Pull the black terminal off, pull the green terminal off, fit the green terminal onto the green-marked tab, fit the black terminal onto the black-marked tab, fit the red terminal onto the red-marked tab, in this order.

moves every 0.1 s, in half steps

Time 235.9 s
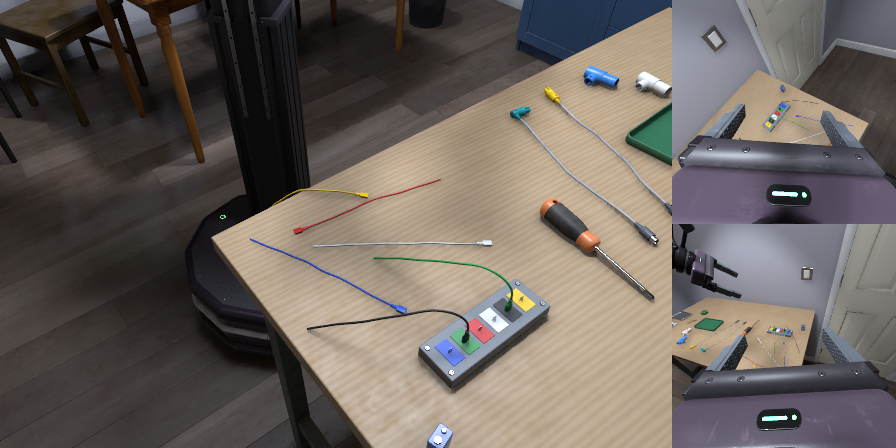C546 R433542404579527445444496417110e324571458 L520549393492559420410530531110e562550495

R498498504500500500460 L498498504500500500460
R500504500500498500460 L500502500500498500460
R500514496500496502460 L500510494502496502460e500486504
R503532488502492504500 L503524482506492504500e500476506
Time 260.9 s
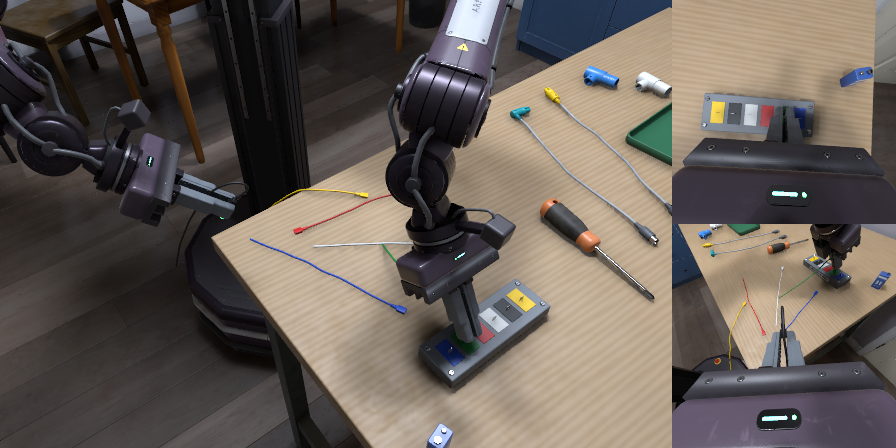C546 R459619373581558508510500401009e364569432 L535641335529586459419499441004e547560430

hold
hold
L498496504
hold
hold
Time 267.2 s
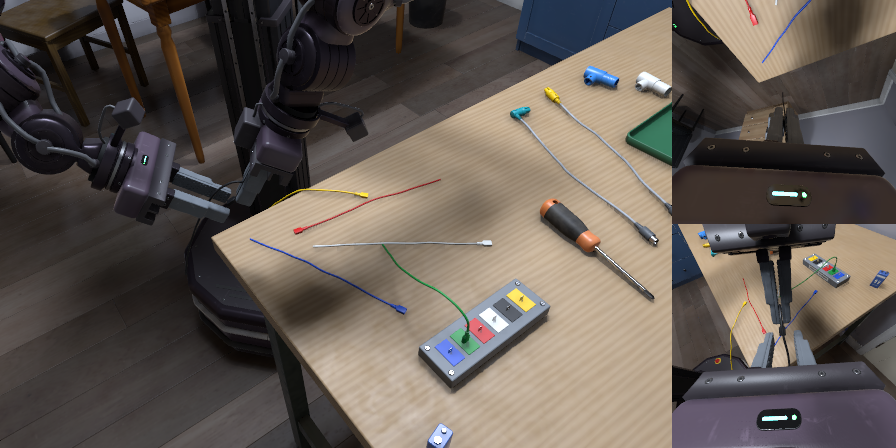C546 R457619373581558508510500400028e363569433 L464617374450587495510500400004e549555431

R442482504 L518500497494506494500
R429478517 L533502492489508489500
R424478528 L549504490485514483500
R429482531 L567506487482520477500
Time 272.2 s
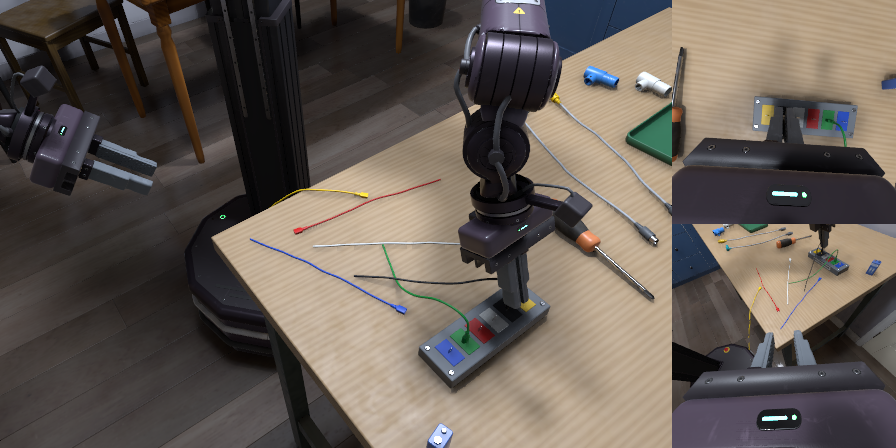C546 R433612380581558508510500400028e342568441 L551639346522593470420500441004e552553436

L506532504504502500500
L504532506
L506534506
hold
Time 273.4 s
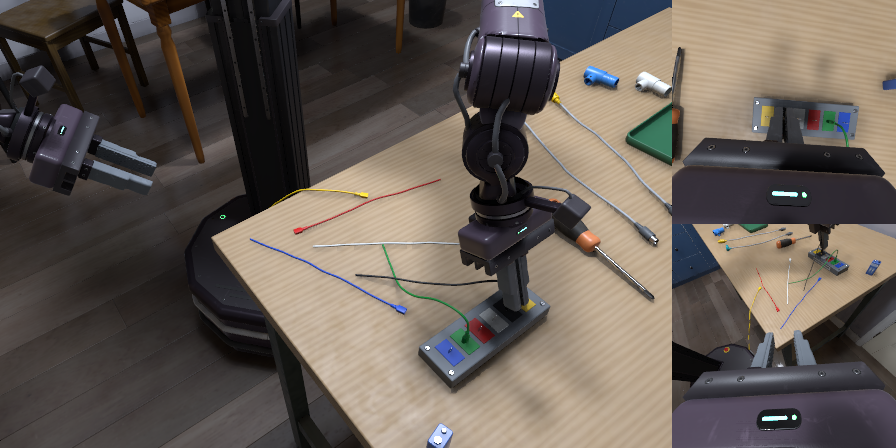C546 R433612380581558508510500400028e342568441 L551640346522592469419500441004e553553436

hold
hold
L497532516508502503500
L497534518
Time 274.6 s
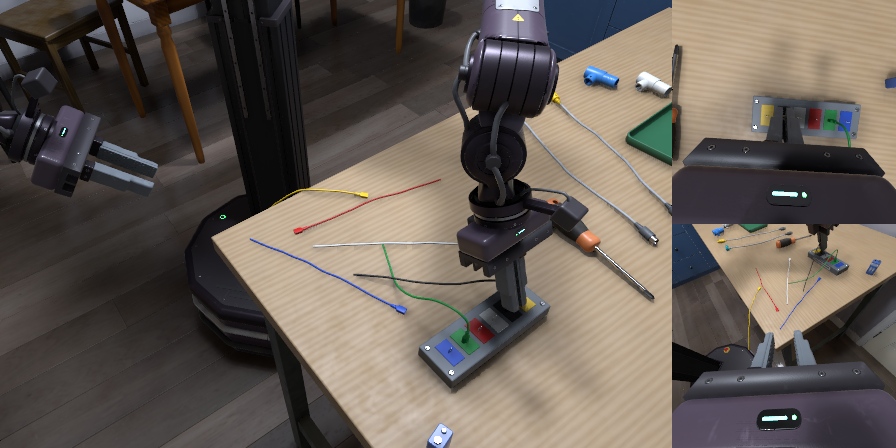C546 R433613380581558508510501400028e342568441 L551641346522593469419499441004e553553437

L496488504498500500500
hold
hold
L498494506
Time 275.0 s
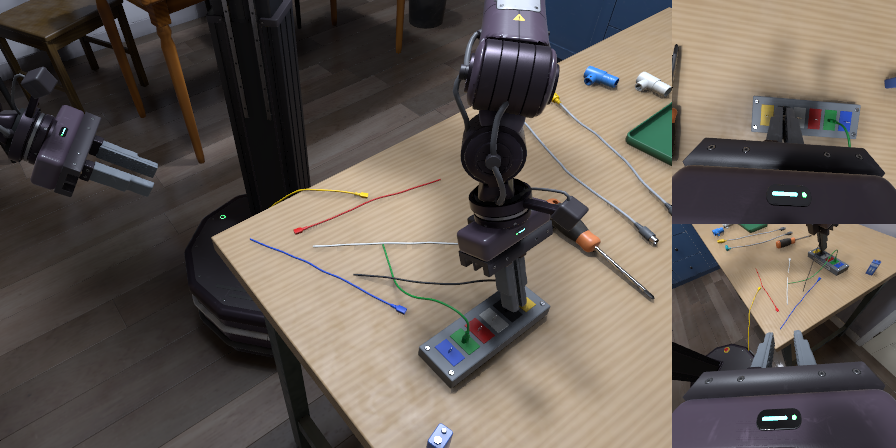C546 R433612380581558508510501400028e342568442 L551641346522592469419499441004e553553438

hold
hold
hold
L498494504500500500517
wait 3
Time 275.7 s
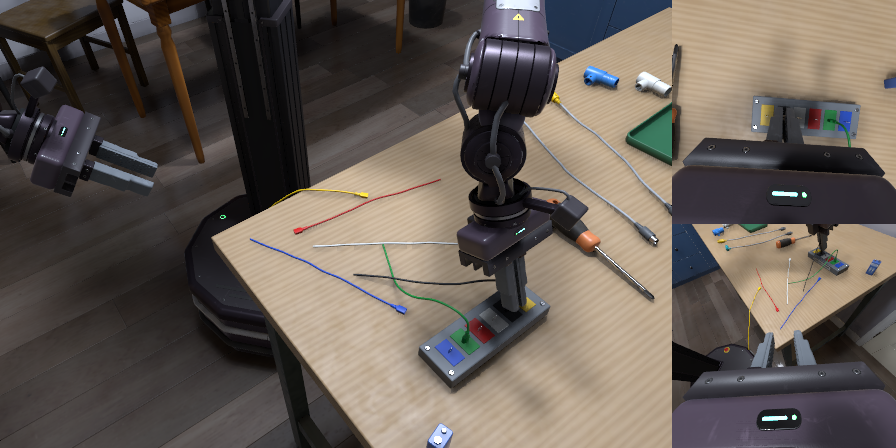C546 R433612380581558508510501400028e342568441 L551641346522592469419499441004e553553438

hold
hold
hold
hold
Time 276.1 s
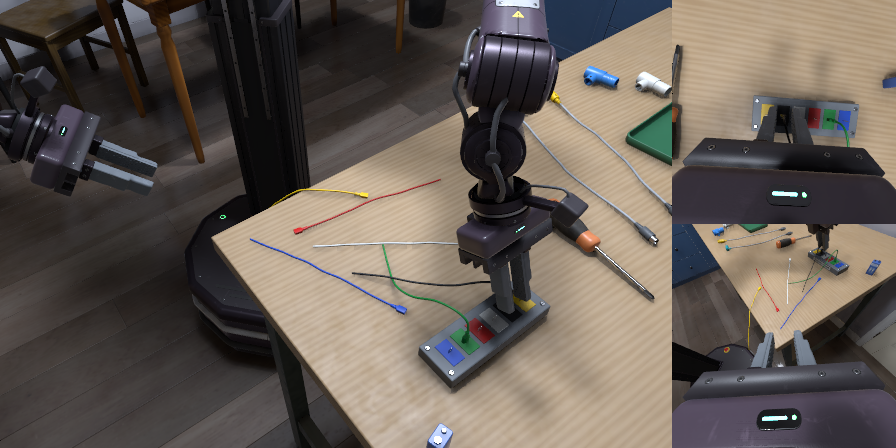C546 R433612380581558508510500400028e342568441 L550640346522592468419499441021e553553438

L498496504
L495482508
L493464512
L489448515
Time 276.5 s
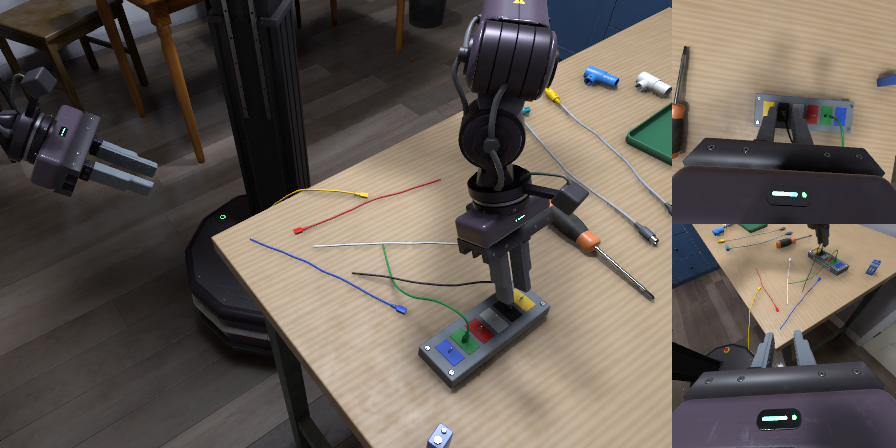C546 R433612380581558508510500400028e342568441 L550635348522592468419499441021e554552439

L482438521502498502500
L474432528501492508500
L457444535499486518510
L439476541496474530500
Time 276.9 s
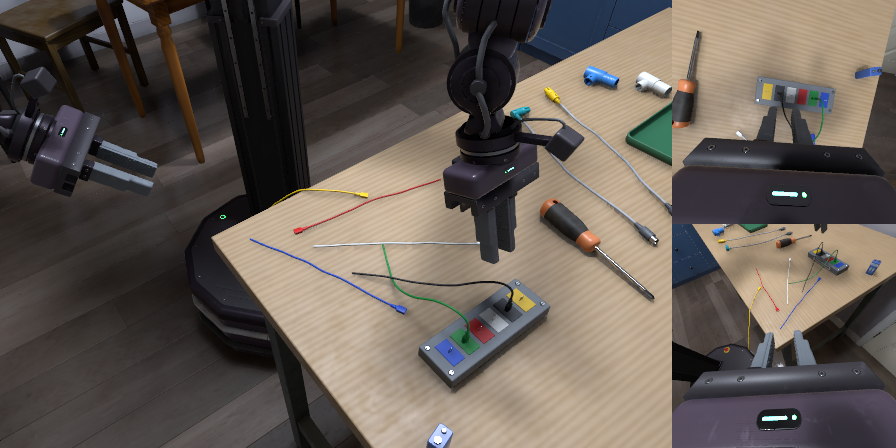C546 R433613380581558508510500400028e342568441 L542623354515594469425490434021e557548443

L428502545493466538500
L424512544495464542500
L422514544497464544500
L420514544501464544500
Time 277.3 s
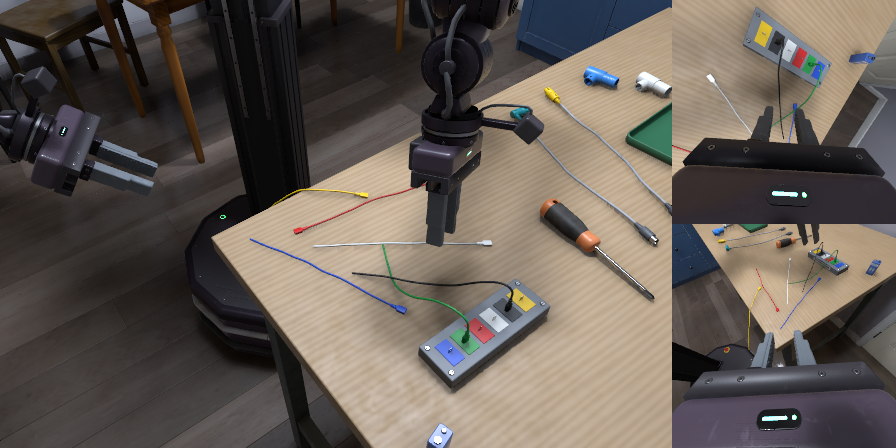C546 R433612380581558508510500400028e342568441 L525626364494594467453469418031e560546451

L422514546503464544500
L422514546505464544500
L422516546507466545500
L422518546511466545500
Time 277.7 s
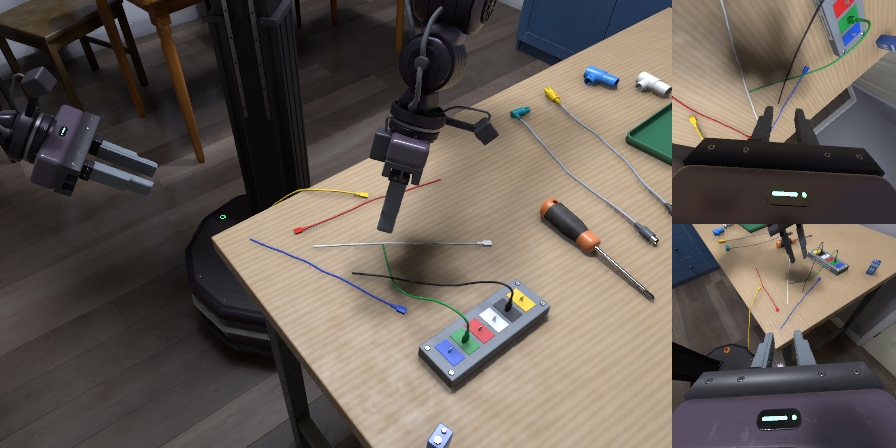C546 R433612380581558508510500400028e342568441 L508629373472590467489463408031e562543458

L422518546513466543500
L422520546515468543500
L424522546517470543500
L424522546521470544500
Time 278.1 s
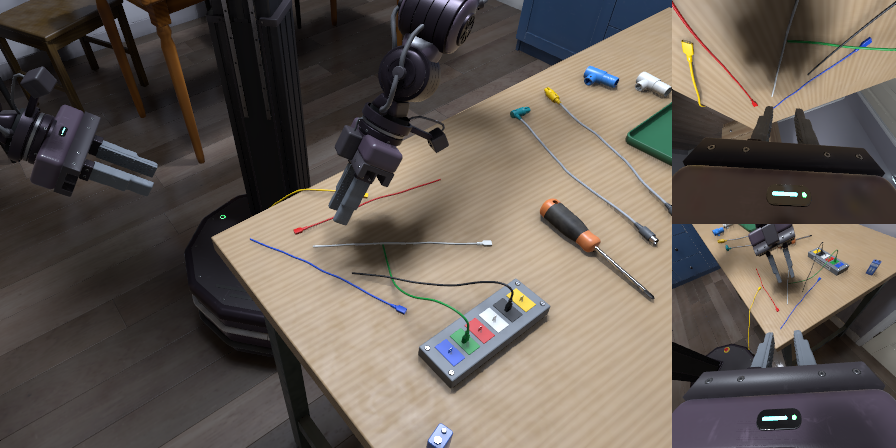C546 R433612380581558508510500400028e342568441 L492634383451582468523477405031e563542461

L431520543521472540500
L439516537518478533500
L452512530514484527500
L468508522509488519500
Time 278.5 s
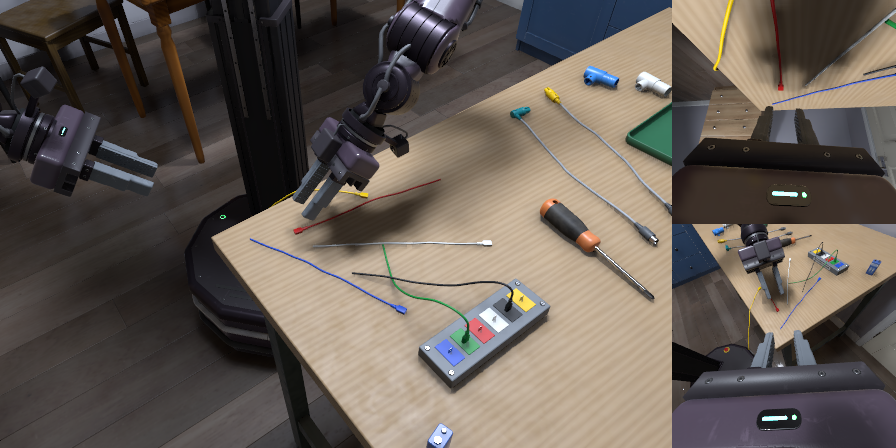C546 R433612380581558508510500400028e342568441 L479638390438572470541497409031e563544460

L483504513505494510500
L493500508502498504500
hold
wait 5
L498498500
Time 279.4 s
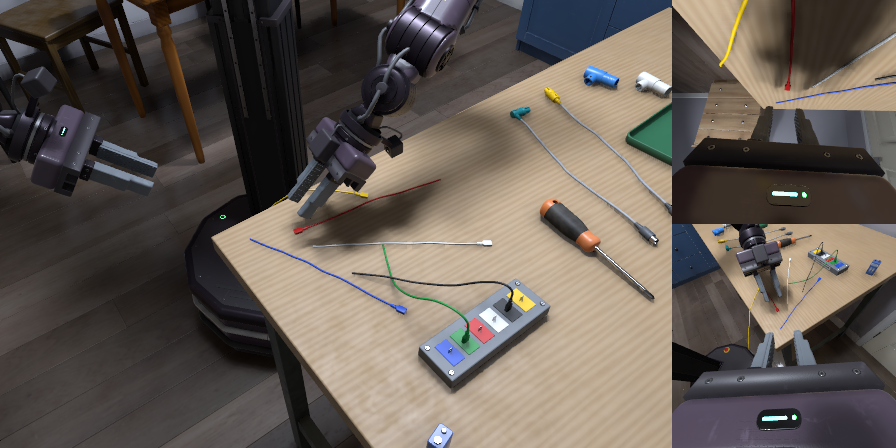C546 R433612380581558508510500400028e342568441 L478639392436571470543500410031e563544459

hold
hold
L498508502500500500491
L500518500
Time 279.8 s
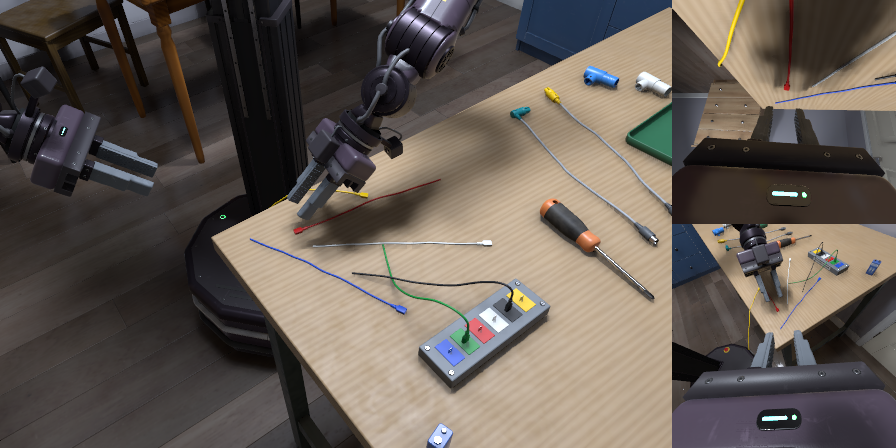C546 R433612380581558508510500400028e342568441 L478639391436571470543500410031e563544459

L500530500
L500538500500498500500
L500532500
L502522500
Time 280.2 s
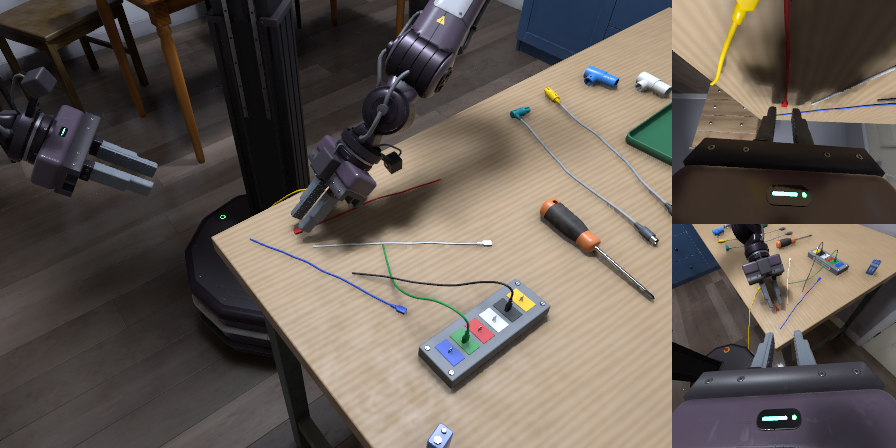C546 R433613380581558508510500400028e342568441 L478647391436571469544500410022e562548455

L500512502
L500508504
L500504504
hold
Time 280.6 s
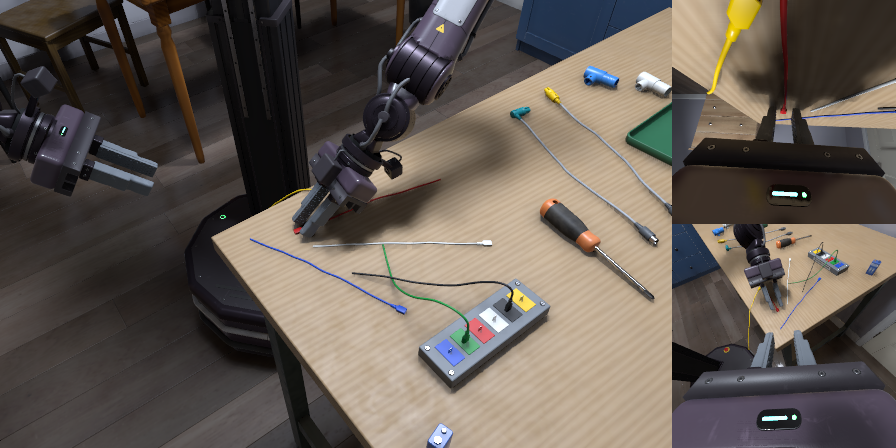C546 R433612380581558508510500400028e342568441 L479649391436571469544500410022e561549454

hold
L500500502500500500478
hold
hold
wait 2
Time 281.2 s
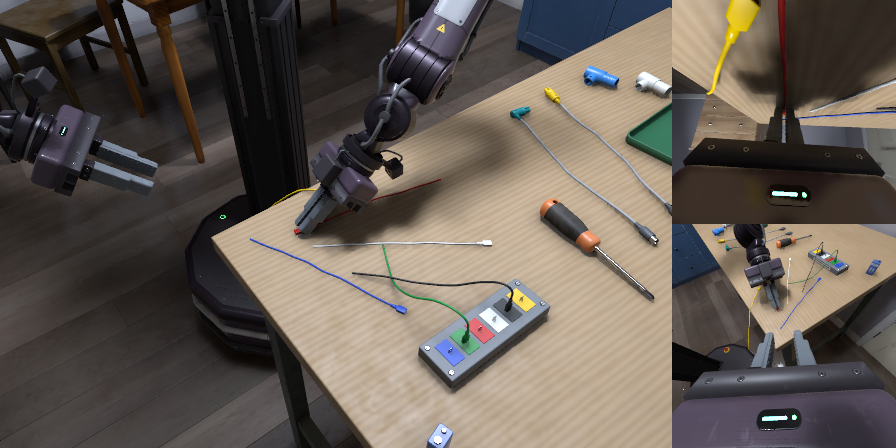C546 R433613380581558508510500400028e342568441 L479649390436571469544500410004e561549455

hold
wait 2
L496494498
L497482492
L496464480
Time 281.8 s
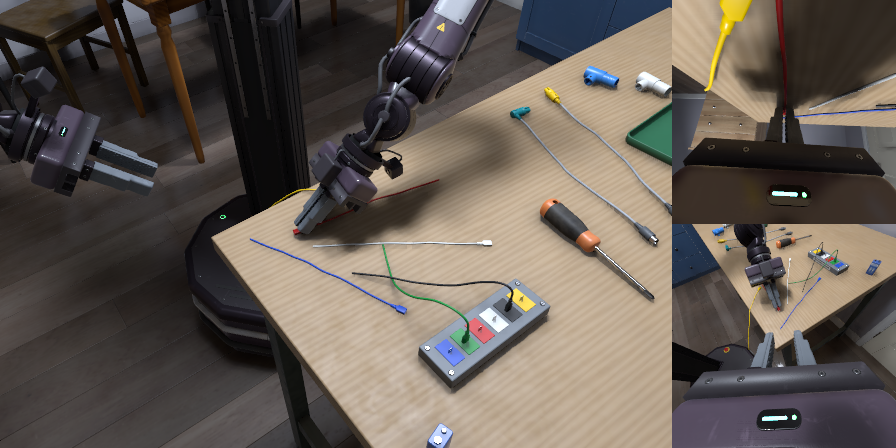C546 R433613380581558508510500400028e342568441 L479647389436571469544500410004e561549455

L496448470
L497436460
L501432454498502498500
L514434451491506487500
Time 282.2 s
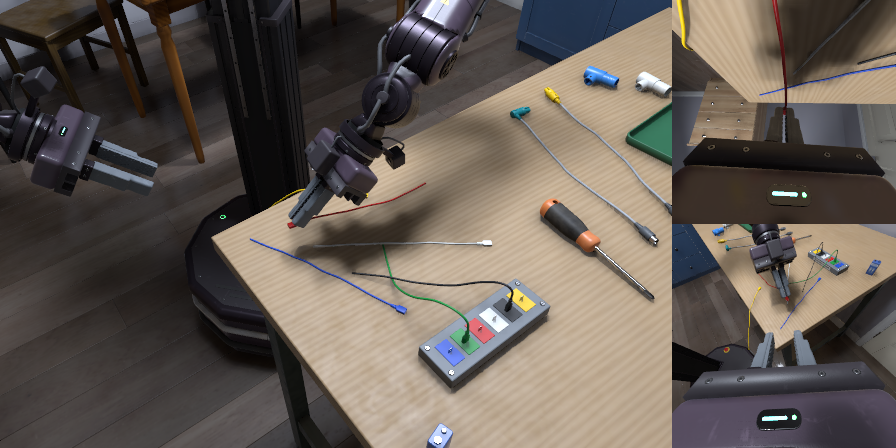C546 R433612380581558508510500400028e342568441 L478635381437571469543499410004e562547455

L528444450482510475500
L541466459475516464500
L551486466469522456500
L557492468468524449500
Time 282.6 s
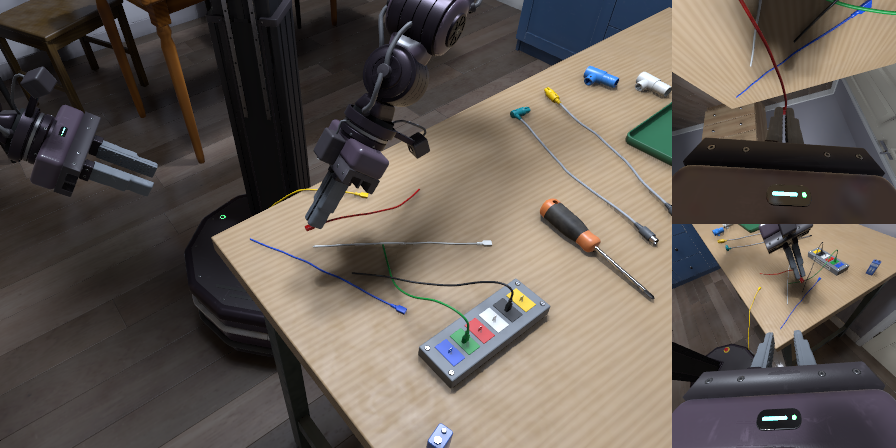C546 R433612380581558508510500400028e342568441 L487627371452579462528473408004e562545455

L558494470470524448500
L558496472474524448500
L556496470478524446500
L556496470482524446500
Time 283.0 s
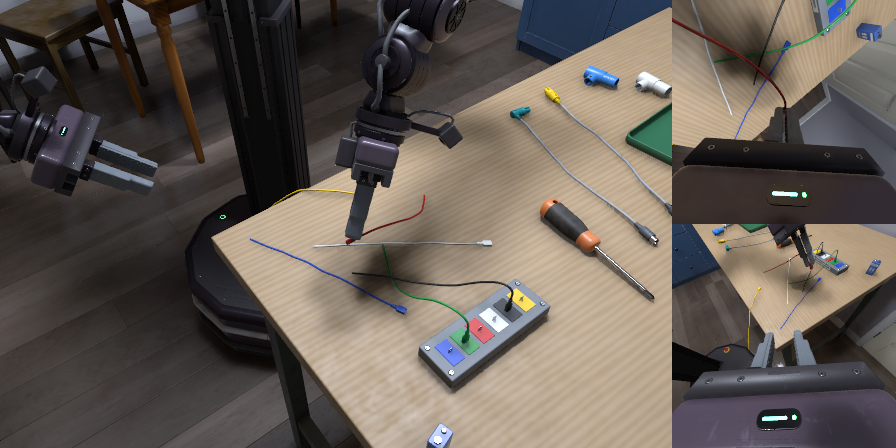C546 R433612380581558508510500400028e342568441 L501626364477585452495450414004e561546454

L558496472484526445500
L558498472488526443500
L558498472490526443500
L558498472494526443500e488510469
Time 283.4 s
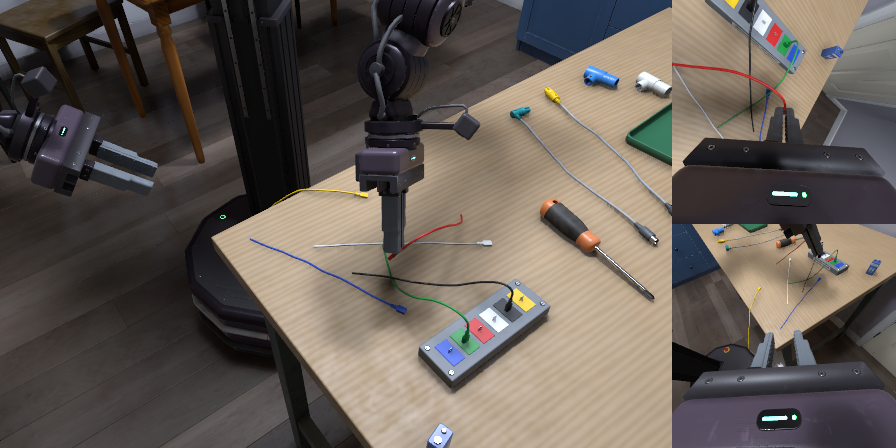C546 R433612380581558508510500400028e342568441 L514626357503584446456453424004e560548450

L558498474498524442500e485508465
L558498472500524442500e483508465
L556502474504522442500
L556508472506520446500
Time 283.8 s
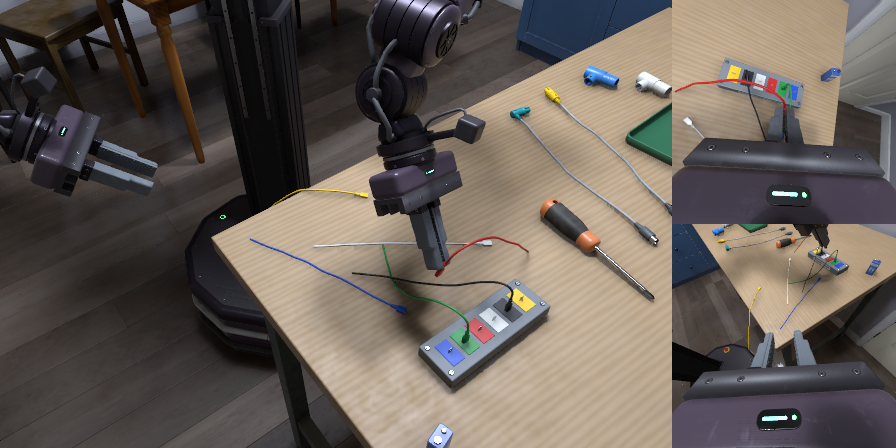C546 R433612380581558508510500400028e342568441 L527626350529578444427480435004e557550443

L552518472506518452500
L538534475502510470500
L524544478501504488500
L515540481
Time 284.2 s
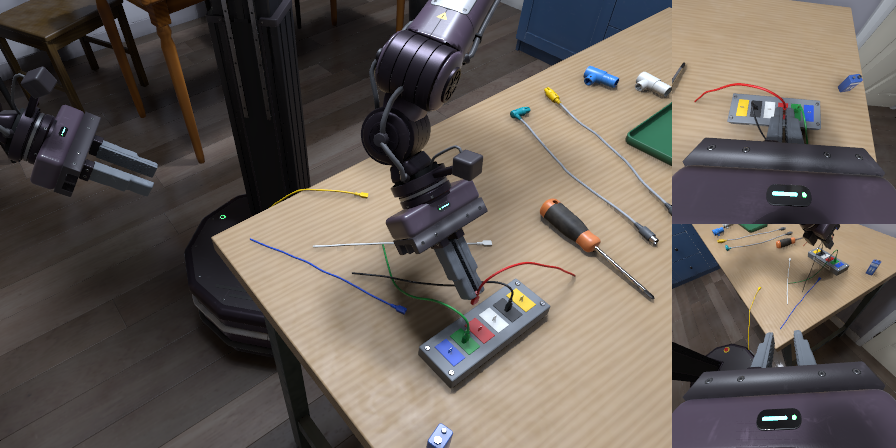C546 R433613380581558508510500400028e342568441 L536633343542571443419500441004e554553438

L509532489
L505518492
L502510496
hold
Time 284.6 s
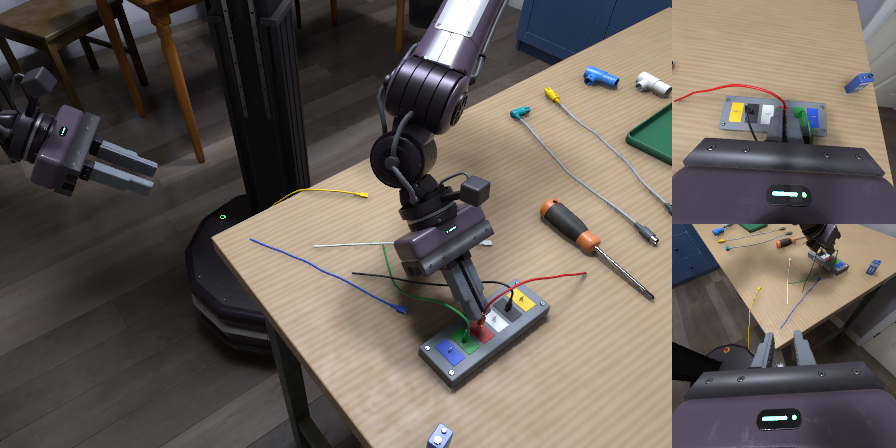C546 R433612380581558508510500400028e342568441 L538639341542571443419500441004e553555437

hold
hold
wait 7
L500500502498500498500
L500504504496498498500
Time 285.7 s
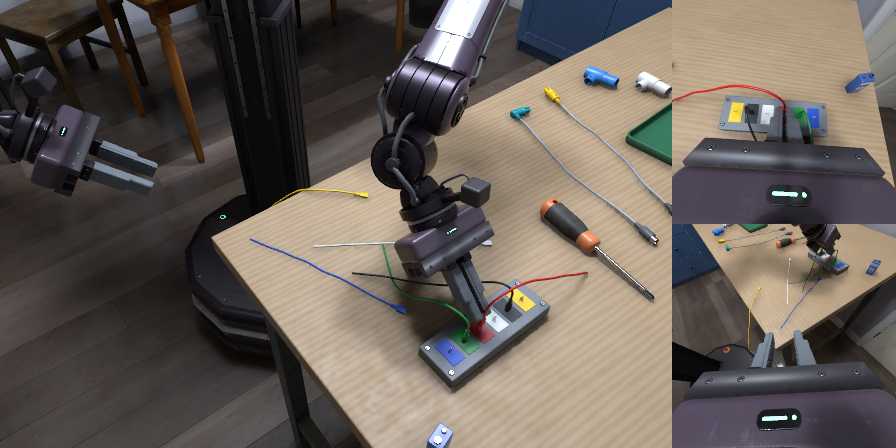C546 R433612380581558508510500400028e342568441 L538639341542571443419500441004e553555437

L500506504
L500504502498500500500
L500506502
L500512504502502500500
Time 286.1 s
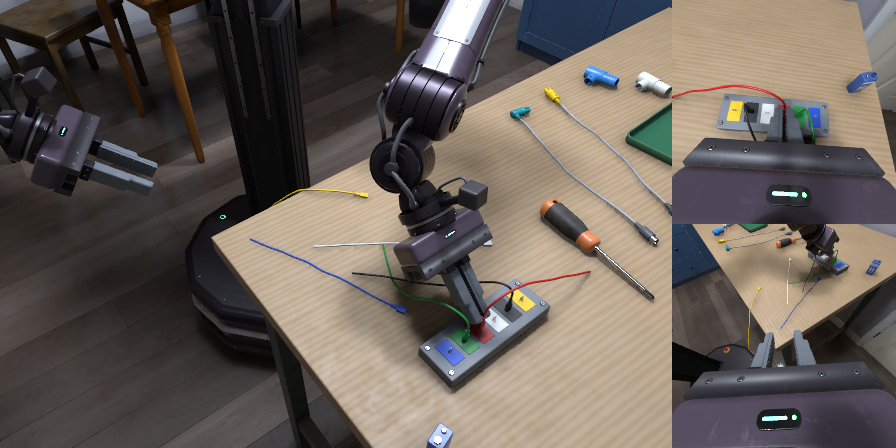C546 R433612380581558508510500400028e342568441 L538640341542569442419499441004e553555437

L500516504
L502520506504500500500
L502520506506500500500
hold
